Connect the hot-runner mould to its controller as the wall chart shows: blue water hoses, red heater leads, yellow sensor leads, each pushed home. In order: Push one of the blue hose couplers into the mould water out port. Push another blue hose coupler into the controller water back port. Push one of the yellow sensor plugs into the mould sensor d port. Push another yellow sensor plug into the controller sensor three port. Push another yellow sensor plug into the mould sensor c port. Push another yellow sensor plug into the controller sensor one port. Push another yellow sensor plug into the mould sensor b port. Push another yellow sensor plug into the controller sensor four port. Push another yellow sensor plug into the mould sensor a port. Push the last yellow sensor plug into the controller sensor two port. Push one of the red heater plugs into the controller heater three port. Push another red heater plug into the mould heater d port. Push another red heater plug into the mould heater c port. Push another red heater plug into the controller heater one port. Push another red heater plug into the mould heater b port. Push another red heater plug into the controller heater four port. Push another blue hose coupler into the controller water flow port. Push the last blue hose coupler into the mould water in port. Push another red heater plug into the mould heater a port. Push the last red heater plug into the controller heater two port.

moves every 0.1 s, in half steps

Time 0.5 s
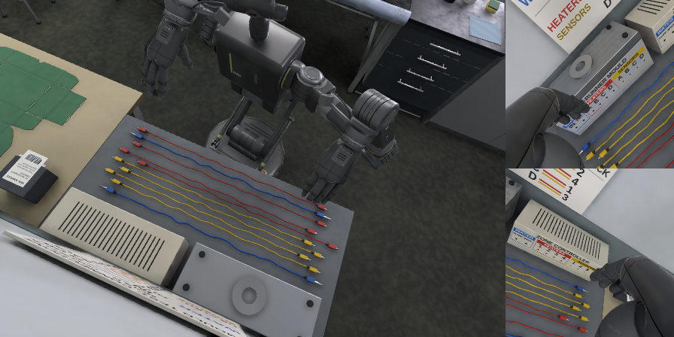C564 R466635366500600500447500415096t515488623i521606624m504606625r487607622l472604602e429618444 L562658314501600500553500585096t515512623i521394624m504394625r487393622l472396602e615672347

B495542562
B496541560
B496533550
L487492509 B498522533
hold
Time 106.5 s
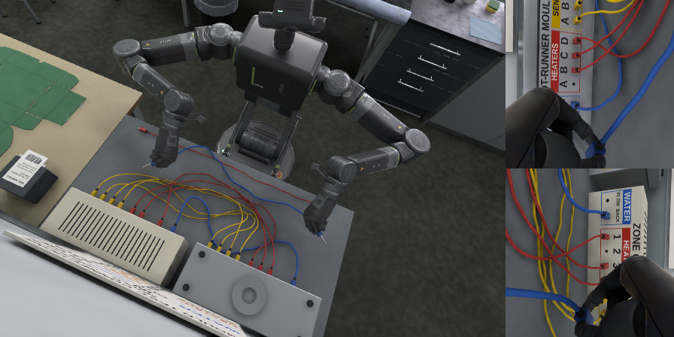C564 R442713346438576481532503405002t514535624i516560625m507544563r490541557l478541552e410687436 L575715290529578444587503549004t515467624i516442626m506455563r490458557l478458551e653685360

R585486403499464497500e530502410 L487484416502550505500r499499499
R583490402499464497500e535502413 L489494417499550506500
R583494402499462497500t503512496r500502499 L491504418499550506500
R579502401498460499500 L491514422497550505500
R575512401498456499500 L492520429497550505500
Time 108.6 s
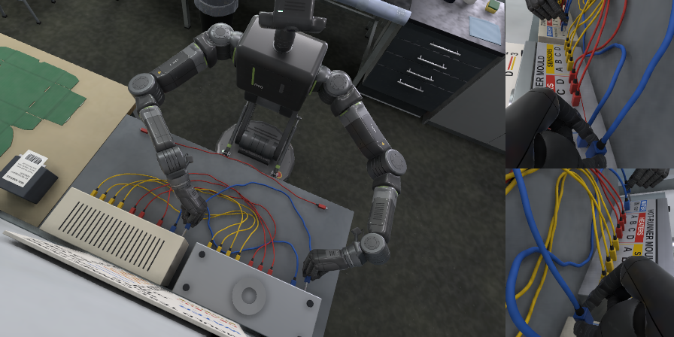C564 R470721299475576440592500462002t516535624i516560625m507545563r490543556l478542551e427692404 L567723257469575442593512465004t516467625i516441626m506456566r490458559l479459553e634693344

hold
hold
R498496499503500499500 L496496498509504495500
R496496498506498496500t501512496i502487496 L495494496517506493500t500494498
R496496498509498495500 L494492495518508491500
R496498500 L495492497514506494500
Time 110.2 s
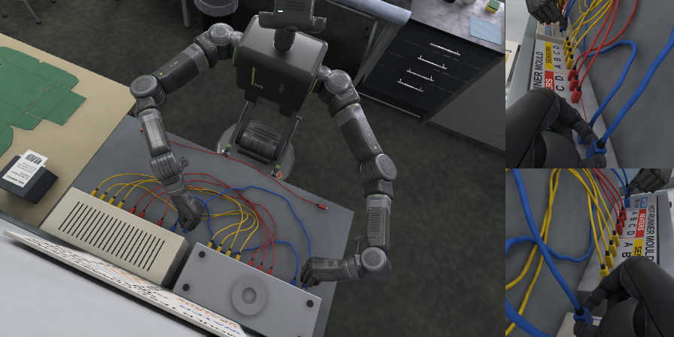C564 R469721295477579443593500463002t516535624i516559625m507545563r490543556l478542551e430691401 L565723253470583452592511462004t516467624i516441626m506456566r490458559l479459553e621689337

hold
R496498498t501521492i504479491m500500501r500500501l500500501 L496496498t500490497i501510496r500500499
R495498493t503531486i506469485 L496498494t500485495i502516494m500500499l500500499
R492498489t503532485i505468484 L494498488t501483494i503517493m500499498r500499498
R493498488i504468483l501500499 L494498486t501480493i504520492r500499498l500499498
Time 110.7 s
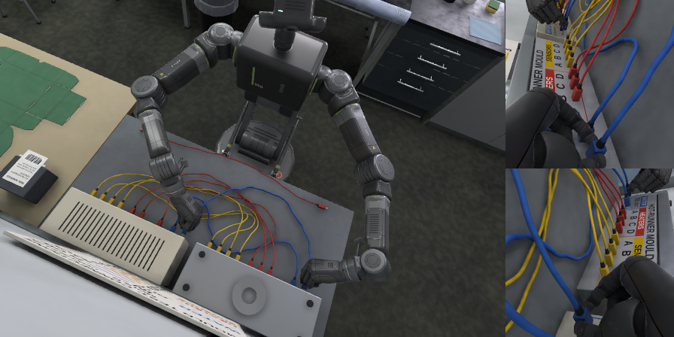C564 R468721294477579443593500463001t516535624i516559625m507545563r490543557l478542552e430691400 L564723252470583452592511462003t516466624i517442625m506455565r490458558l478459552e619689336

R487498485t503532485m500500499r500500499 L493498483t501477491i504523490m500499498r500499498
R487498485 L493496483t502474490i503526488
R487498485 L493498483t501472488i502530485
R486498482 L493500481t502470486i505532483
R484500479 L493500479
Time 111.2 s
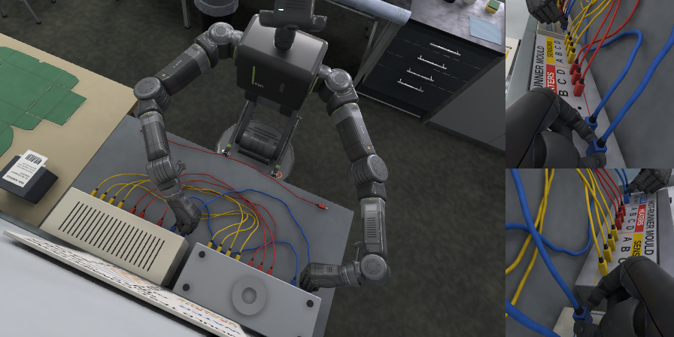C564 R467721292478579443593500464001t517536624i517559625m507545563r490543556l478542551e433691398 L563723249470583453592511462002t517465624i516442625m506455563r490457556l478458551e612687334

R483500476 L492498480
R485500480 L492496480t502470486
R486498482 L493496483
R487500485
R487500485
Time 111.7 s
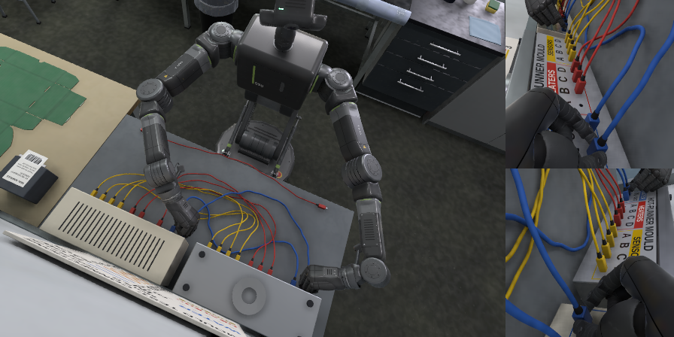C564 R466721290478579443593500464001t517536624i517559625m507545563r490543556l478542551e435691396 L563722248470583452591511461002t518465624i517442626m506455563r490457556l479458551e605685332

hold
L494498486
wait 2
R495500497 L496498498
R501500507 L499496511
R502500510 L500496513
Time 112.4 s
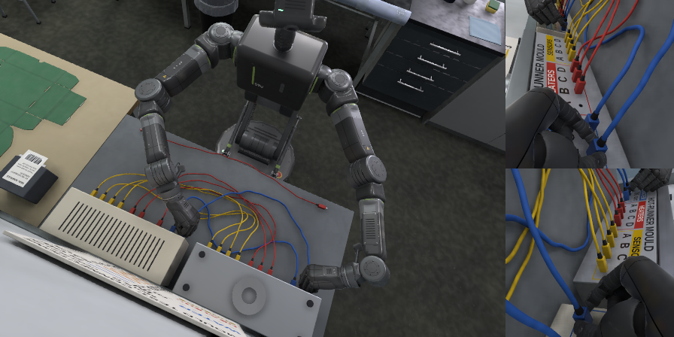C564 R466721290477579443593500463001t516536624i517559625m507545563r490543556l478542551e434691397 L563723248470582452592511462002t517465624i516442625m506455563r490457556l478458551e610687333

R501498507
hold
hold
Lt503476490i505526488m500500499r500500499
hold
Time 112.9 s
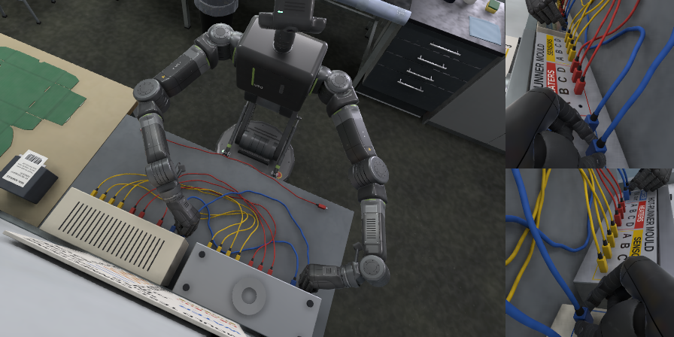C564 R466721290477579443593500463001t515536624i516559625m507545563r490543556l478542551e433691398 L563723248470583452592511462002t516465624i516442625m507455563r490457556l478458551e613688334

R499496506 Lt503472487i506529485
R501496507 Lt504469485i507532483
hold
hold
R501492507t503524490i504475488 L500490509t503476490i505525489
R503486508500502500500t501508497i501491497 L500486509500498500500t501492497i502509497
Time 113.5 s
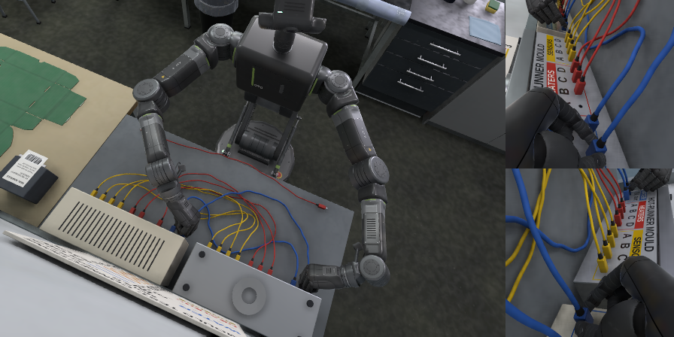C564 R466721290477579443593500463001t515536624i516559625m507545563r490543556l478542551e432691398 L563723248470583452592511462002t516465624i516442625m507455562r490457556l478458551e614688334

R504476511499512502500t500499500i500501500 L501478512501490498500t500501500i500499500
R507464519496524503500t500499500i500501500 L504468515500480496500t500501500i500499500e542492514
R503450539495540506500t500499500i500501500 L508458526500468496500t500501500i499498500e570488525
R494452564494552508500t500497500i500502500m500500501 L509458536499460493500t500501500i499498500
R476462591494558508500t500495500i499504500m500500502r500499502l500499501 L512462548499454493500t499504500i499495500m500501505r500502504l500502504
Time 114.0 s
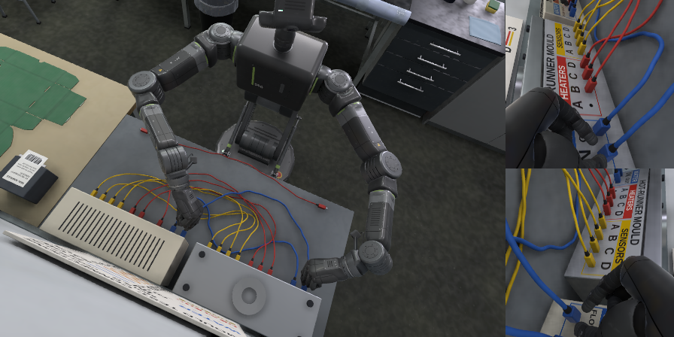C564 R467714297462576448582503443005t515533624i516562626m507545563r490543556l478542551e428685402 L565716252482584448598508479006t516468624i515440626m507455562r490457556l478458551e626686339

R459470613493556505500m500499507r500498506l500498505e447480563 L514464562498452495500t499503500m500501504r500501504l500501503
R439480626496552505500t500497500m500499504r500499504l500499504e444486575 L521470581498450495500m500501507r500502507l501502505
R429484628497546505500m500499507r500497504l501499506e448490579 L523476595497450496500m500500504l500500503
R427494624500540504500r500498504e454496582 L526484603497452496500m500499504r500500503l500500503
R427500623500538504500m499500505l501499504e456498587 L528494607497454496500m500500502r500500502l500500502
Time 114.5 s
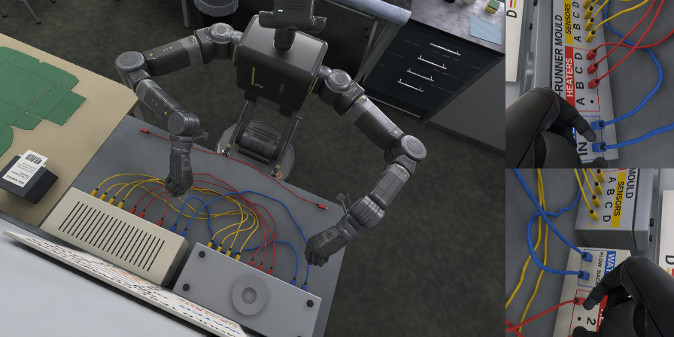C564 R453709324441572464554502416010t515529624i515565626m507543572r490539563l479539558e416682419 L571710270508583444598503518011t516471624i515435626m507456570r490460564l478460557e646681352

R428506621501536503500l500500502 L528502607497454496500m499500502r500500502
R428508621501536503500r500501502 L528508607498454495500m499500502l500500501
R426510622501536503500m500500501 L526514608496454494500m500500502r500500501l500500501
R425514624501536503500 L525518605496454494500m500500502
R426518622502538501500 L526524602495454493500
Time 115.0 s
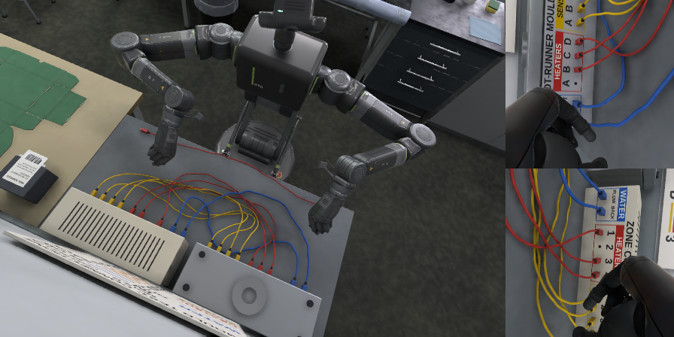C564 R436711353432570481528502404010t515529624i515565626m506543574r490540566l479539560e408683442 L579713295531580448585501552011t515471624i515435626m506456573r490460566l478460559e656680362

R428522621502540501500 L527528595495452493500m500500501
R429526624502544501500 L524536587495448491500l501501501
R436530623502548501500 L517538575494448490500
R449536606500554500500 L513538560494450490500e446518445
R464540583500558500500 L510534543494452490500
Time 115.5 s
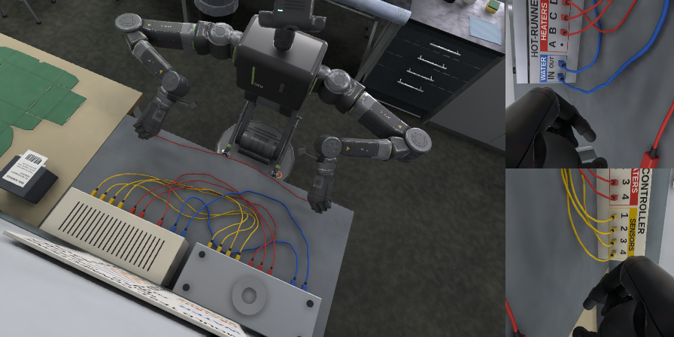C564 R421717381429570506493502400010t515529624i515565626m506543574r490540566l479539560e407683464 L585720314553575460559501581010t515471624i515435626m506456574r490460566l479461560e652683358

R481538553500554500500 L508528526494458490500
R494534530500546500500e499516455 L504528515496464489500
R500532513500530500500e499512462 L501528507499476493500
R501528507 L501528503
R502520505 L501518503
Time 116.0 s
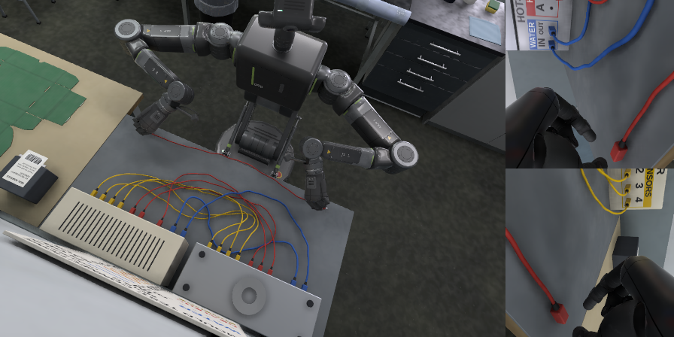C564 R418726389435571527463501407010t515529624i515565626m506543574r490540566l479539560e407686459 L586727318565571473538501593010t515471624i515435626m506456574r490460566l479461560e642688349

L501508503
hold
hold
hold
L502498501
R500498500
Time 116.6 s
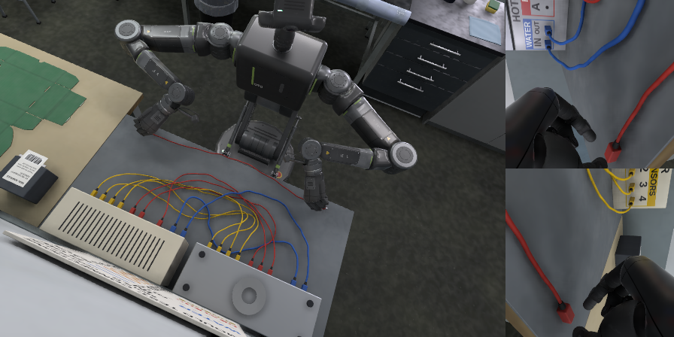C564 R419727389435571527463501407010t515529624i515565626m506543574r490540566l479539560e407686459 L586728319565571473538501593010t515471624i515435626m506456574r490460566l479461560e642688349

R501498498
R502498496
hold
hold
hold
R504500502t500501501i500498500 L504500502498498499500t499499501i500502500
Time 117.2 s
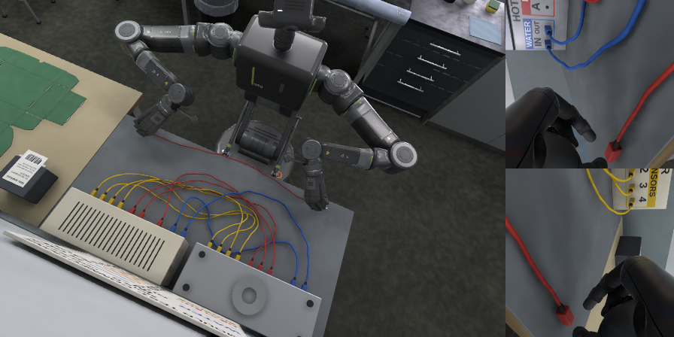C564 R419727389435571527463501407010t515529624i515565626m506543574r490540566l479539560e407686458 L586728319565571473538501593010t515471624i515435626m506456574r490460566l479461560e642688349

R508504502t500503500i500495499 L505504503498496499500t500498500i501505499
R508510502499498502500t501509498i501489497m500500498r500500498l500500498 L505512503498494499500t500492498i501510497m500500498r500500498l500499498
R508514502t500501500i499500500m500501500r500500501l501500500 L505516503t500499500i500499500m500501500r499500500l500499500
R505518503i499504501m500500501r500500501 L504520502m500500501r500500501
R504520502m500500501l500500501 L503520504l500500501
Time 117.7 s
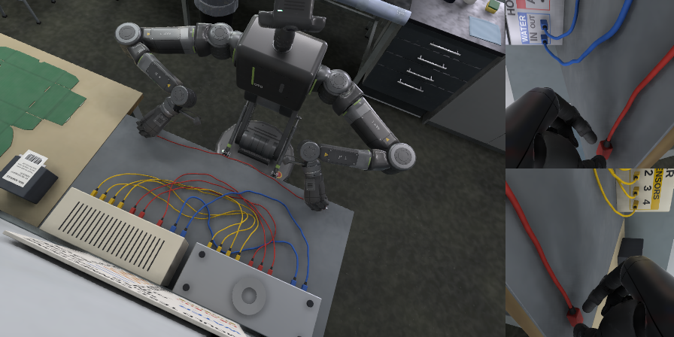C564 R420730389434570526463500407006t515532624i515562625m506544574r490540566l479539560e407688457 L587732319567570474535502594007t515469624i515438625m506456574r490460566l479460560e642690349

R502514501
Rt500499500i500501500 L501504503
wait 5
L502498501
hold
hold
hold
Rt500505500i500496500 L500500500t500494500i500505500
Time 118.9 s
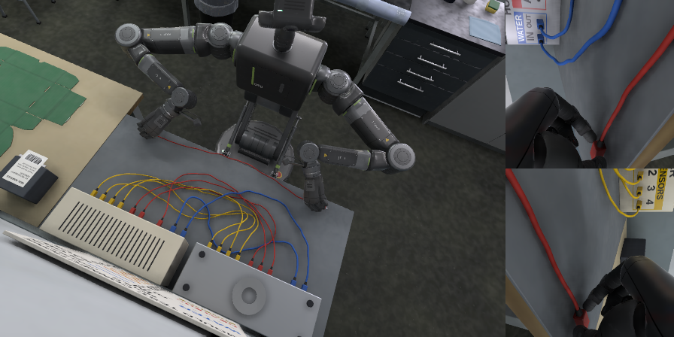C564 R420732389434570526463500407008t515530624i515563625m506544574r490540566l479539560e407689457 L588733319566570474535502594008t515469624i515437625m506456575r490460566l479460560e642691350

R499500502 L500502500
R501502503t500505500i500495500 Lt500494500i501505500
Rt500501500 L501500503t500498499i500502499
R501500503t501504499i501496499r500500499l500500499 Lt501494498i501506498m500500498r500500499l500500499
R500494500499498497500t501508497i501491497m500500497r500500497l500500497 L499496502t502490496i502510496m500500497r500500497l500500497
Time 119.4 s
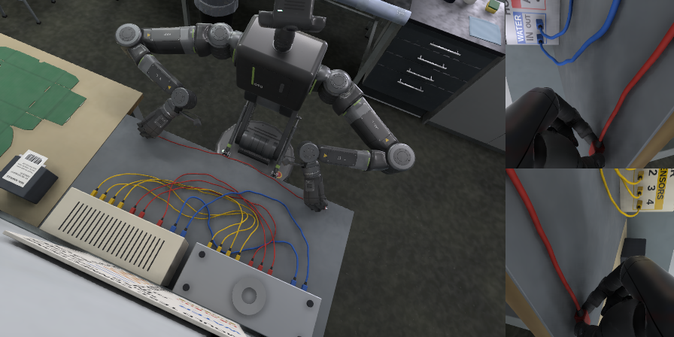C564 R420732389434570526463500407001t515535624i516559626m506544574r490540565l478539559e407689457 L588733319567570474535502594002t515465624i516441625m506456573r490460566l479460559e642691350

R501482498497488496500t502511496i502488496l501500497 L497484501501510503500t502488496i502512496m500500497l501500497
R504468491496476494500i502489496m500500497r500500497 L492472498501522507500m500500497r500500497
R509454478495462491500t501512497i502489496m500500497r500500497l501501497 L486458491501534512500m500500497r500500497l501499498
R513444460494452488500m500500497r500500497 L478448481502544514500t501489497m500500497l500500498
R520438432494446488500m500500497r500500497l500500498 L466444464502550514500m500500497r500500497l500500498
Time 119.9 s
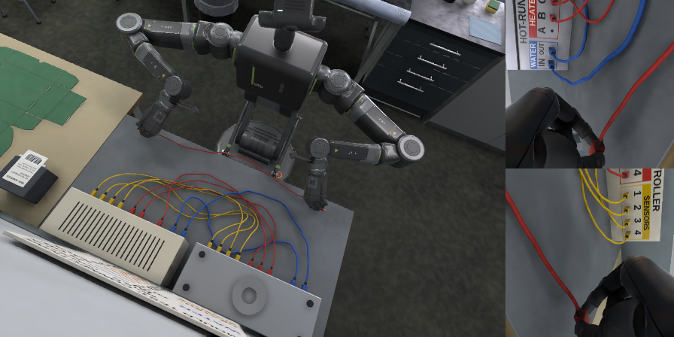C564 R422724383434575507488499401001t515535624i516558625m506544569r490540560l479540555e407684465 L584726316554575461555503583001t515464624i516441625m507456569r490460561l479460555e649686355

R528438409495444491500m500500497r500500497l500500498 L454444449503554512500m500500497r500500497l500500498
R536446389497446492500 L444450433503556512500
R539458379496450494500t502511496m500500497r500501498l500501498e495492431 L439454419501558512500m500500497r500499498l500499498e508478511
R540468375498454495500 L438462412499556511500
R540474375497456496500m500500497 L436470407498554508500m500500497r499499498l500499498
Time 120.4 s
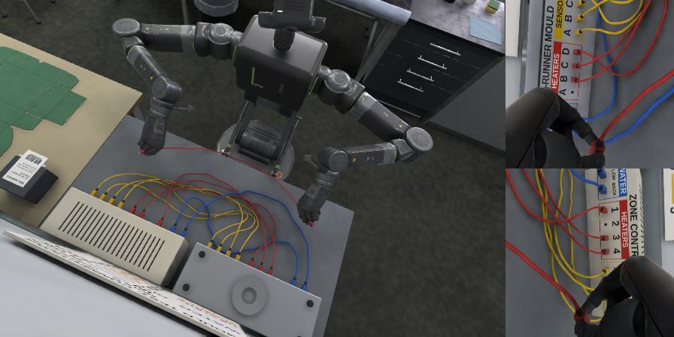C564 R430714356441578481528498404001t515536624i516558625m506544565r491541557l479541552e407682455 L569716298527579444585508552001t515464624i516441625m507456564r491459558l479459552e653681359

R542482376496456498500m500501498r499501499l500501499 L435480404498554508500
R540492380496456498500 L439490402497554507500
R540500380496454500500 L441500401495554506500m500499499r500498499
R538506381496452500500m500500499r500502499 L446510405495554506500
R532516387492448503500e521506428 L453518417492554507500
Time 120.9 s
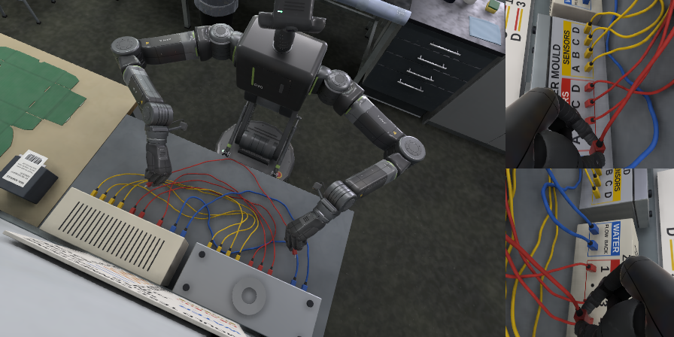C564 R439712330451578461558496418001t515535624i516558625m506545563r490542556l478542551e410683435 L555715278501578438598512516001t515464624i516441625m507455562r490457556l478459551e645682351

R524526396492446503500 L461522430489552508500
R515532414489446504500 L472524444488550507500
R505536429489446504500 L478526454488548507500
R498532450487450505500 L485524466488546507500
R492524467488456503500 L487520476487540509500
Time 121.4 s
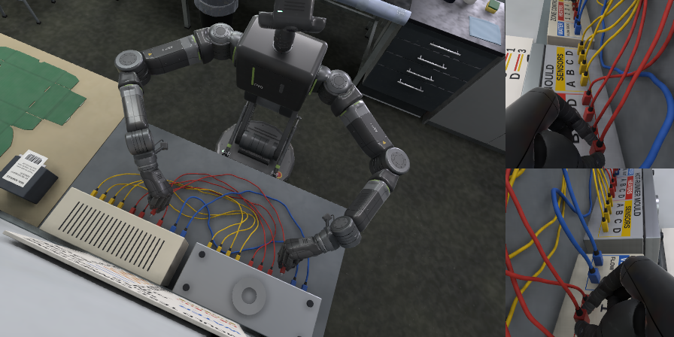C564 R443720308472573437588493453001t515535624i516558625m507545562r490543556l478542551e414687423 L547722263469572438595517472002t515464624i516441625m507455562r490457556l478459551e635690344

R490514480490470502500 L491510482490528506500
R490506484 L492502485
R494500488497496501500 L494496488
hold
hold
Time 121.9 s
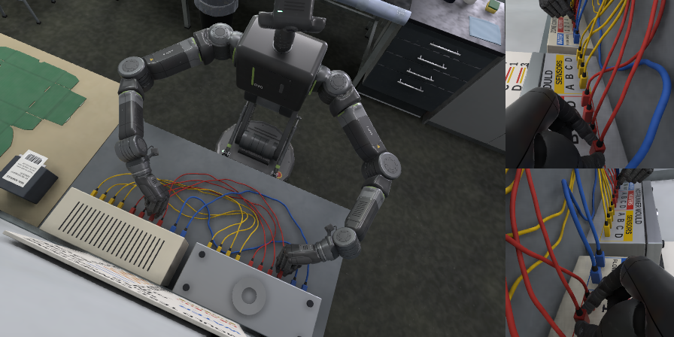C564 R441721305478570432592492462001t515535624i516558625m507545562r490543556l478542551e416691420 L545723260462569439591518464002t515464624i516441625m507455562r490457556l478459551e629694342

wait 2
R498498504 L500496500
R496496505t502512496i502488496 L499494497t502488496
R495496502 L496494494503500499500
R497496496t502513496 L495496493i502512496
R498498495i502487495 L495498493t502488496
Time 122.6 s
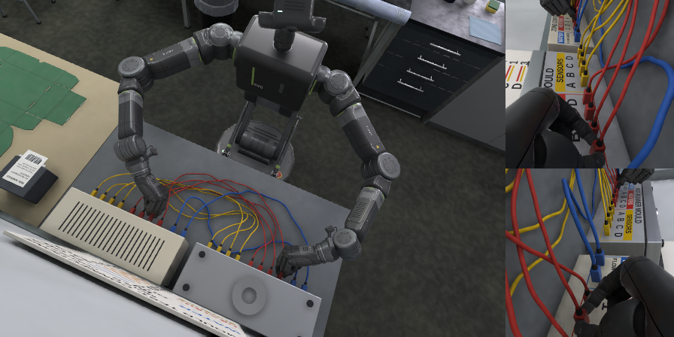C564 R440721305478570432592492462001t515536624i516558625m507545562r490543556l478542551e416691420 L545722259462570439591518464001t515464624i516441625m507455562r490457556l478459551e628693341

R498498495 L496498494
R497498496 L498496495
hold
L498498499
hold
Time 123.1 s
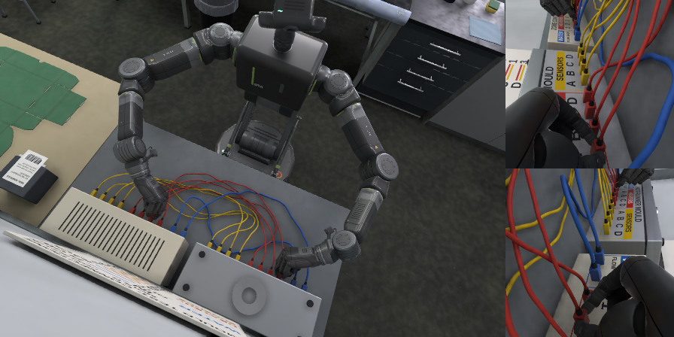C564 R440721304478570432592492462001t516535624i516558625m507545562r490543556l478542551e417691419 L544722258462570440591518464001t516464624i516441625m507455562r490457556l478459551e626694340

hold
R496498498t502521492i503480492m500500501r500500501 L499498497t501480492i503520492m500501501r500500501
R495498497t503531486i505470485 L498498495t503470486i506530485
R492500494t504532485i506469484 L498500490t503469485i506531484
R491500491r500500499 L497502488r500500499
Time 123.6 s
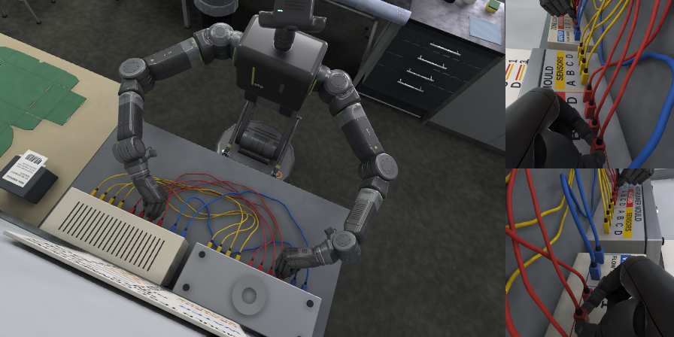C564 R440721304478570432592492462000t515536624i516558625m507545563r490543557l478542551e417691419 L544722258462570440591518464000t517463624i516442625m507455563r490457557l478459551e626694340

R488500488 L496502485
R488500488 L497502483
R487502485499502502500 L495500482
R485502484 L496502480
R486502482 L495502482e489494495
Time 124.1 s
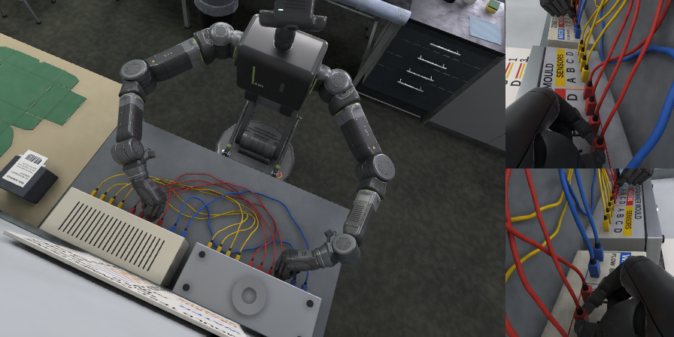C564 R439721302478570432592492462000t516537624i516558625m507545563r490543556l478542551e418692417 L544722256462570440591519463000t517462624i517441625m507455563r490457556l478459551e623694339

R486502487 L497502483497498501500e491494496
R486502487
L496502485
R486502487
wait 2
R494502499 L499500497
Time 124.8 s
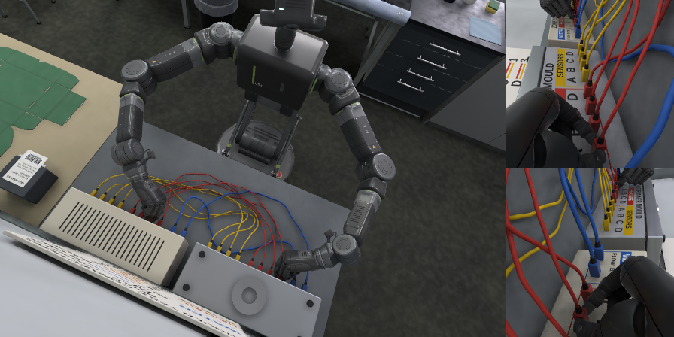C564 R439721302478570432592493462000t517537624i516558625m507545563r490543556l478542551e419692416 L544722256461570440591519463000t517462624i517441625m507455563r490457556l478459551e622693338

R500500509 L502500510
R502500510 L502500510
R500500509 Lt502470485i506532483m500499499
L501498507
hold
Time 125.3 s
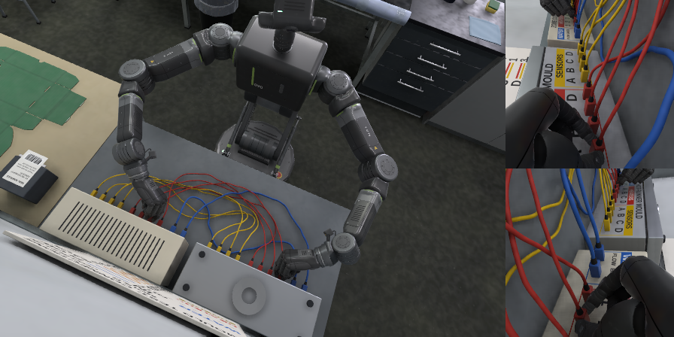C564 R439721302477570432592492462000t515537624i516558625m507545563r490543556l478542551e417692418 L544723256462569439591519464000t515463624i516441625m507455562r490457556l478459551e625693340

hold
R499494506t502517494i503483494e498492499 L500492504t502484494i503517493
R498484508t501500500i500499500e497488501 L499482506t501500500i500501500
R502456514t500499500i500501500e493476505 L505454513t501501500i500499500
R507424528t500499500e489464514 L509420527t500501500i500498500
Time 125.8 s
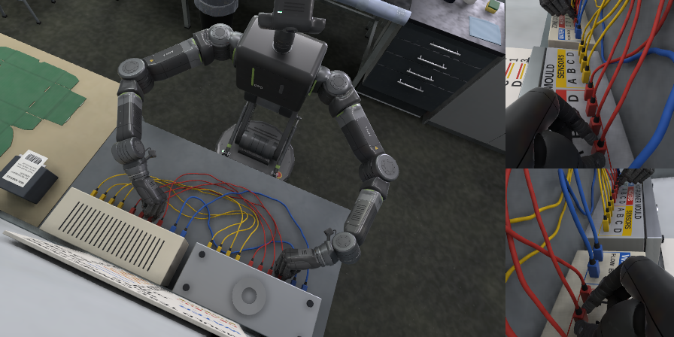C564 R439719303477570432592493461002t516536624i516560626m507545563r490543556l478542551e416690419 L544720257462570439591519464003t515465624i516441625m507455562r490457556l478459551e627692340

R516396550t500497500i500501500r500500501e481452531 L519394547t500500499i500497500
R527390569t500495500i500503500m500499505r500499502l500499501e477448542 L525392568t499505500m500499503r500500503l500500503
R536396586m500500505r500498506l501498505e475452557 L534402585m500502507r500501504l500501503
R542410596i499502500m500497505r500499504l500499504e476458564 L540414597t500503501i500499500m499502508r500502507l501502506
R542434598m500498504r500497504l500499502e479470567 L542434598m499501504l500501504
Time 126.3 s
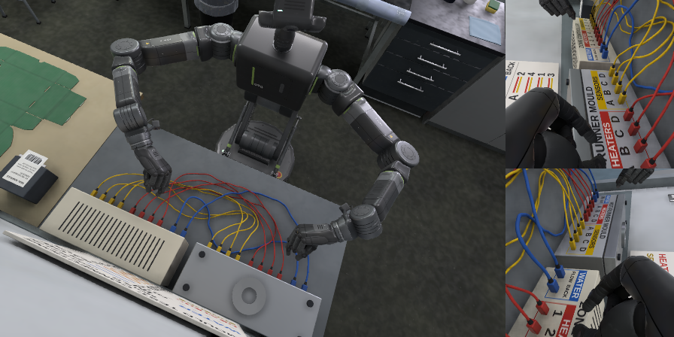C564 R444698316477570432592493461007t515531624i516562626m507544568r490541560l479540554e411678430 L549699270462569439591518464007t515469624i516438625m507456567r490458559l478459554e640682347

R535456588m500499504r500498503l501498503e483482558 L537452589m500500502r500499503l500500503
R521480557r500499503e491492538 L523474558i499500500m500500502r500500502l500500502
Ll501501502
R501498503m500501502r500500502l500500501 Lm500500502l500500501
Rr500501501 Lm500500502r500501501l500500501
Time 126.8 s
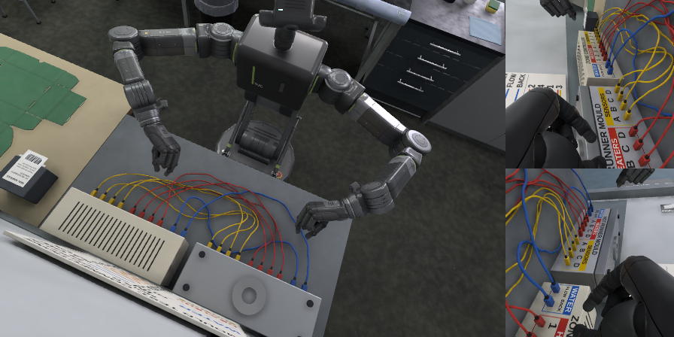C564 R450690331477570432592493461007t515531624i515563626m507543572r490539564l479538558e409676438 L556691285462569439591518464008t515469625i515437626m506456572r490459565l479461559e649680354

Rr500501501l500501501 Lm500500502
hold
Rl500501501 Lm500500501
hold
hold
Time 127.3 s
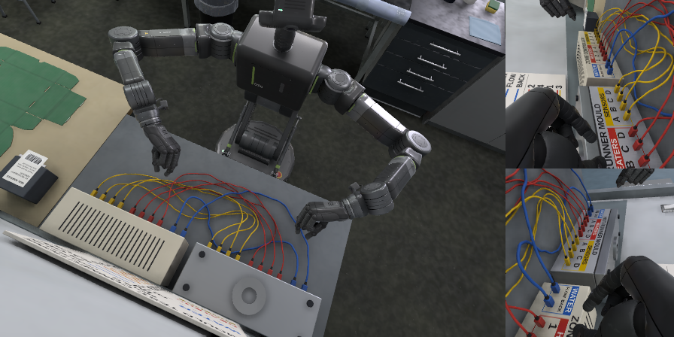C564 R450690330477570432592493461007t515531624i515563626m507543574r490540566l479539559e409676438 L555691285462569439591519464008t515469625i515437625m506457574r490460566l478461559e649680354

hold
hold
hold
hold
hold
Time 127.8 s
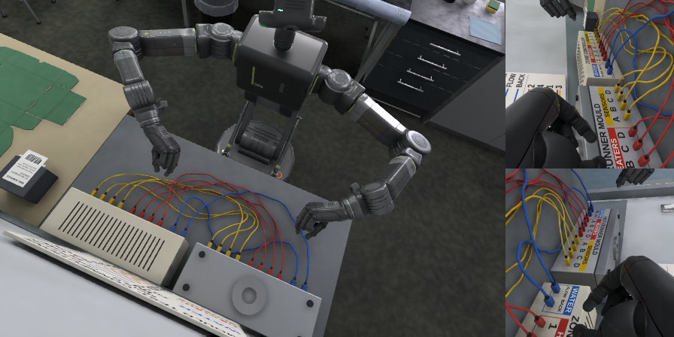C564 R450690330477570432592493461007t515531624i515563626m507543574r490540566l479539559e409676438 L555691284462569439591519464008t515469625i515437625m506457574r490460566l478461559e649680354

L501498503
done
